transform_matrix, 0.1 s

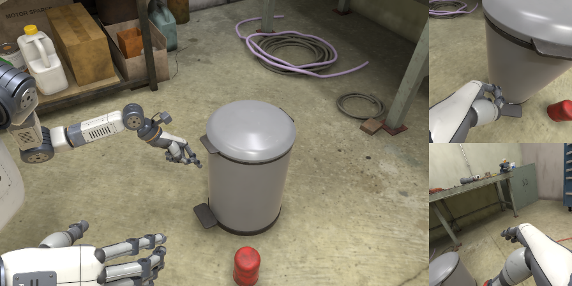R 426 -54 621, 12 82 -56, 99 -4 15, 96, tips 15 -12 123, 21 106 124, 4 106 125, -13 107 122, -28 104 102. L 322 400 222, 43 -47 -77, -36 -87 33, 0, tips 33 -78 95, 28 -107 124, 5 -40 64, -10 -38 59, -22 -37 55. Camera 623 -265 1038, -21 69 -69, 96 29 0
right matrix: -0.104 0.988 0.116 0.426 0.572 -0.036 0.820 -0.054 0.814 0.152 -0.561 0.621; gripper: 0.096; thumb: 0.015 -0.012 0.123; index: 0.021 0.106 0.124; middle: 0.004 0.106 0.125; ring: -0.013 0.107 0.122; little: -0.028 0.104 0.102
left matrix: 0.828 -0.359 0.430 0.322 -0.133 -0.872 -0.471 0.400 0.544 0.333 -0.770 0.222; gripper: 0.000; thumb: 0.033 -0.078 0.095; index: 0.028 -0.107 0.124; middle: 0.005 -0.040 0.064; ring: -0.010 -0.038 0.059; little: -0.022 -0.037 0.055

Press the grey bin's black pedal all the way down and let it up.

right matrix: -0.104 0.988 0.116 0.426 0.571 -0.036 0.820 -0.054 0.814 0.152 -0.561 0.621
left matrix: 0.839 -0.346 0.421 0.331 -0.123 -0.873 -0.471 0.372 0.531 0.343 -0.775 0.180; thumb: 0.033 -0.079 0.094; index: 0.029 -0.111 0.121; ring: -0.010 -0.037 0.060; little: -0.021 -0.037 0.055
